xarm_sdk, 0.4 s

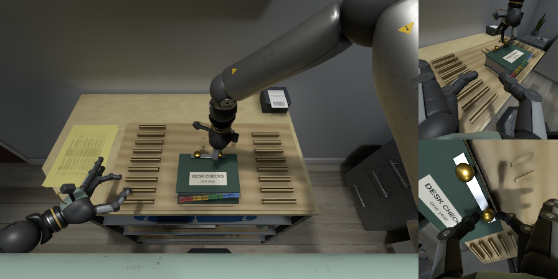R 497 -33 110, 0 0 -100, 94 -33 0, 29, tips 0 -24 145, 23 99 132, 0 23 146, -23 102 130. L 348 263 172, 66 -69 -30, -72 -69 0, 38, tips 0 29 144, 23 -101 130, 0 -27 147, -23 -102 129. Base. Head 0 55. Camera 126 3 725, 57 0 -82, 0 -100 0
right.set_servo_cartesian([497.1, -33.0, 109.5, -179.9, -0.2, 70.7])
right.set_gripper_position(198)
right.move_thumb(0.0, -24.3, 144.8)
right.move_index(23.0, 98.8, 132.5)
right.move_middle(0.0, 22.7, 146.4)
right.move_ring(-23.0, 102.0, 129.8)
left.set_servo_cartesian([347.8, 263.3, 171.9, 179.6, -72.8, -45.8])
left.set_gripper_position(254)
left.move_thumb(0.0, 28.8, 144.4)
left.move_index(23.0, -101.4, 130.4)
left.move_middle(0.0, -26.6, 146.8)
left.move_ring(-23.0, -102.5, 129.3)
base.move(0.0, 0.0, 0.0)
head.move(0.0, 55.0)

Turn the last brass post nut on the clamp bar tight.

right.set_servo_cartesian([496.7, -33.9, 110.1, -179.9, -0.1, 62.9])
right.set_gripper_position(173)
right.move_thumb(0.0, -21.3, 144.8)
right.move_index(23.0, 103.1, 128.5)
right.move_middle(0.0, 20.2, 146.3)
right.move_ring(-23.0, 102.3, 129.6)
left.set_servo_cartesian([348.0, 262.8, 171.9, 179.7, -72.7, -46.0])
left.set_gripper_position(253)
left.move_thumb(0.0, 29.1, 144.4)
left.move_index(23.0, -103.3, 129.2)
left.move_middle(0.0, -26.5, 146.9)
left.move_ring(-23.0, -102.0, 129.6)
